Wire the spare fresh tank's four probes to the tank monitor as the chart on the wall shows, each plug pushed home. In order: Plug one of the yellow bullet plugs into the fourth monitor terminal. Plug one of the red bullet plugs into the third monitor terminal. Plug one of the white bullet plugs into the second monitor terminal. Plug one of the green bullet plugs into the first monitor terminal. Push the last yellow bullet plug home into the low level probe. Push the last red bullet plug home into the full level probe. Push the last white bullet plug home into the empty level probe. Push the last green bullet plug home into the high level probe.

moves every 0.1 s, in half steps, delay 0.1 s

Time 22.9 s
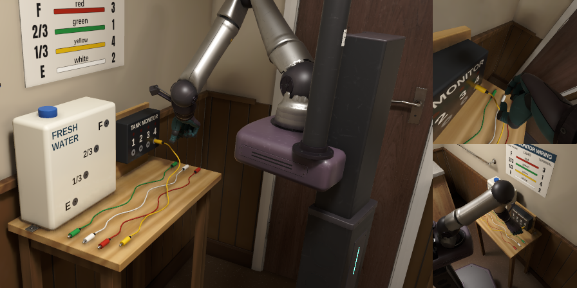C521 R477627585476597508533500595011t517529607i518565608m506543574r490540566l479539559e525506580

R514498494504524501500
R523498492504536501500t498492500i499507500
R530500490505544504500t500497499
R536504490505546504500
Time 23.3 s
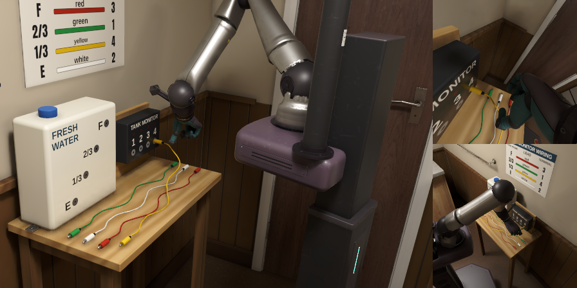C521 R480627584477596514549499587028t515517607i516576608m506544574r490540566l479539559e522507579

R539508488507548504500
R540514491506548502500
R538516492506548502500
R537520496506548502500
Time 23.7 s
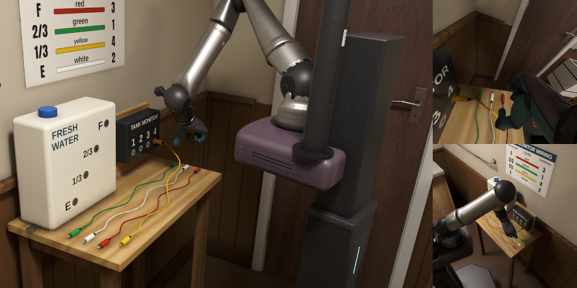C521 R487629583481595524572497570028t516517607i516577608m506544574r490540566l479539559e518511580

R534522497508548502500e482536513
R529524500507548504500e485538516
R527526501507548504500
R522528502505548504500
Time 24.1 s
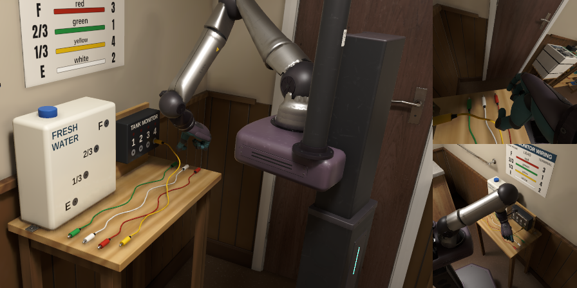C521 R492633583487594533588496546028t516517607i516577608m506544574r490540566l479539559e516517582

R520530504506548502500
R513530506506548502500
R510532507506548502500
R506532508507548504500
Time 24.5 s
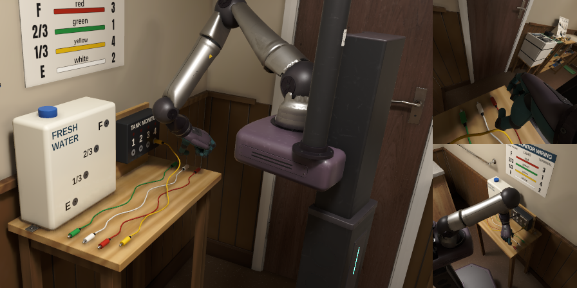C521 R495639584496592538598496519028t516517607i516577608m506544574r490540566l479539559e513523584

R504532507507548504500
R500532508507548504500
R498532508505546504500
R498530506505542504500
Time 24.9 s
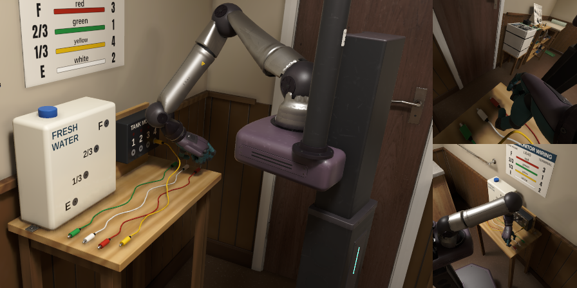C521 R495644585505591542600498494028t516517607i516577608m506544574r490540566l479539559e512528586

R501526504503538503500
R501516502503524503500
R502508501502512501500
hold
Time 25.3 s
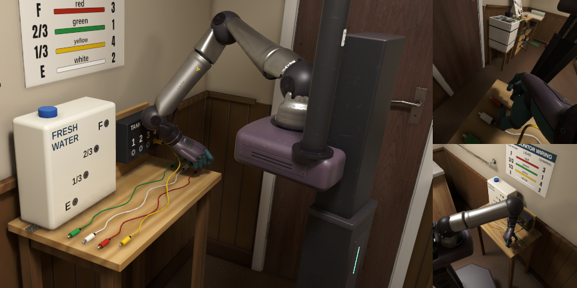C521 R495648586512590542596500474028t516517607i516577608m506544574r490540566l479539559e512534588

hold
hold
R505516505499500502500t501505500i501494500
R509532513t502512500i502488500
R511542520i501488500
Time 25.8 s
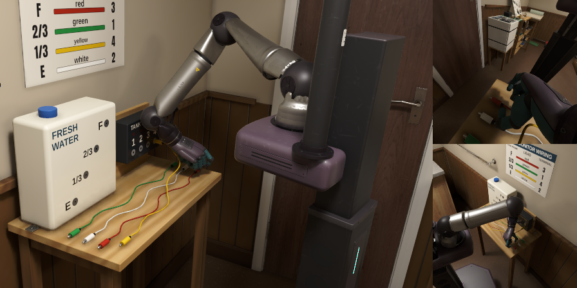C521 R495649587512590542596500473025t516519607i516574608m506544574r490540566l479539559e511536588

R510538522t501509500i500495500
R508530515i500495500
R507520506
R502512501t499496499i501496499
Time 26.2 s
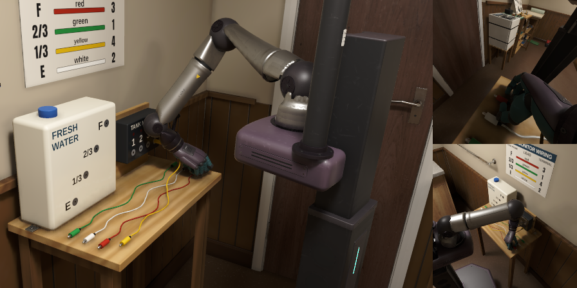C521 R497656590512590542596500473009t518530607i518564608m506544574r490540566l479539559e511540590

Rt500507496i502487494m500500498r500500498l500500498
R500504500t502518490i504480487m500500497r500500497
Rt503523488i505479486m500500497l501500497e507508506
Rt500499502i499506503m500500502r500500502l500500502
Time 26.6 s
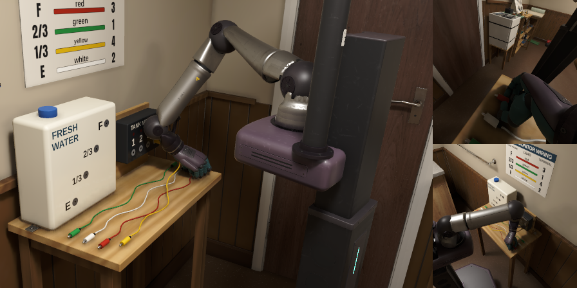C521 R497657590512590542596500473002t518533605i519556605m506544572r490540564l478539557e511541590

Ri498508504m500500502r500500502l500500502
Ri498509503m500500502r500500502
Rt500497502i499506502m500500501r500500501
Ri499505502
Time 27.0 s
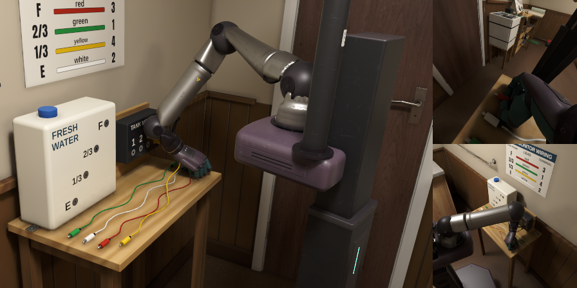C521 R496657590512590542596500473005t518533606i518562607m506543573r490540565l478539559e512542590

Rt499503501i500497501
Rt499504500i500496500
R502502501i501495500
Ri501494500
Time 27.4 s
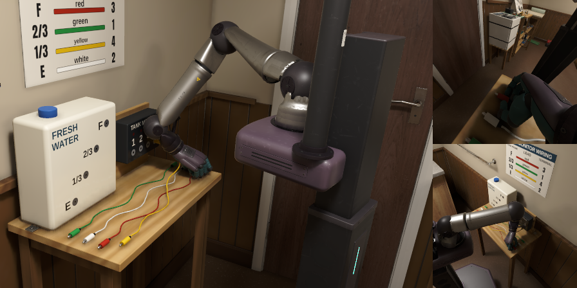C521 R496657590512590542596500473003t518535607i518561608m506543574r490540566l478539559e512542590

Rt500499499i500498499
Rt501511493i502488492m500500498r500500498l501500499
Rt503521486i504480485m500500497r500500497l501500497
Rt504526482i506477482m500500497
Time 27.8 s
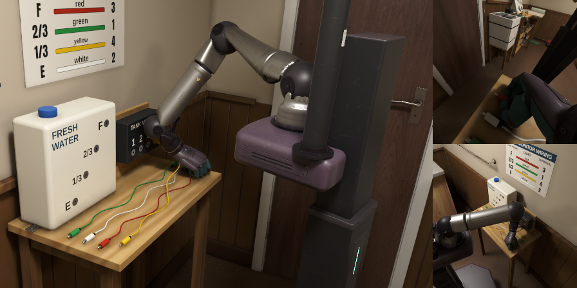C521 R496657590512590542596500473000t518536605i519558606m507543573r490540565l479539559e512542590

Rt503521487i504481487m500500497r500500497
Rt503518490i504483490m500500497r500500497l501500498
R504494499500496500500t502514493i503486493m500500497l501501498
R505482497501486498500t501511494i502488494m500500497r500500497l500500498
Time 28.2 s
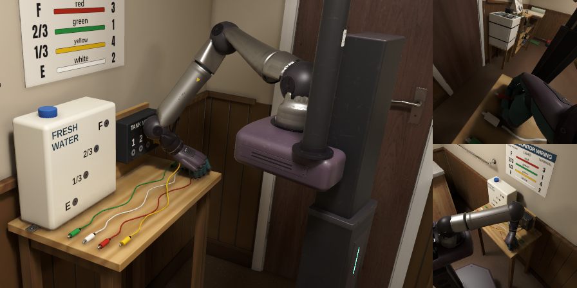C521 R496657590512590542596500473000t518537605i519558607m507543570r490540562l479539556e512542590

R504466495502476494500m500500497l500500498
R501452490502466492500t502511494m500500497r500501497l500500498
R500448485503460488500
R499448481503458488500m500500497r500501498l500501498
